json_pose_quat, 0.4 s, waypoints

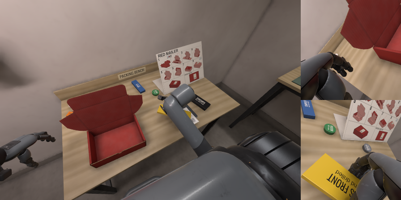R 401 -304 116, -15 11 -98, 73 -66 -18, 64, tips 16 8 123, 27 88 125, 6 88 125, -16 88 121. L 433 320 152, 0 1 -100, -90 43 0, 82, tips 16 2 123, 28 -95 125, 6 -96 125, -17 -96 121. Base. Head -24 50. Camera 121 -31 653, 59 -26 -77, -41 -91 0
{"right": {"position": [0.401, -0.304, 0.116], "rotation": [0.082, -0.910, -0.405, 0.044], "gripper": 0.064, "thumb": [0.016, 0.008, 0.123], "index": [0.027, 0.088, 0.125], "middle": [0.006, 0.088, 0.125], "ring": [-0.016, 0.088, 0.121]}, "left": {"position": [0.433, 0.320, 0.152], "rotation": [0.004, -0.533, 0.846, 0.003], "gripper": 0.082, "thumb": [0.016, 0.002, 0.123], "index": [0.028, -0.095, 0.125], "middle": [0.006, -0.096, 0.125], "ring": [-0.017, -0.096, 0.121]}, "base": [0.000, 0.000, 0.000], "head": [-0.420, 0.871]}

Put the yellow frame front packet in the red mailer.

{"right": {"position": [0.399, -0.153, 0.116], "rotation": [0.058, -0.837, -0.543, 0.031], "gripper": 0.049, "thumb": [0.018, 0.031, 0.121], "index": [0.026, 0.075, 0.125], "middle": [0.006, 0.081, 0.124], "ring": [-0.016, 0.084, 0.121]}, "left": {"position": [0.433, 0.319, 0.152], "thumb": [0.017, 0.002, 0.123]}, "head": [-0.417, 0.871]}
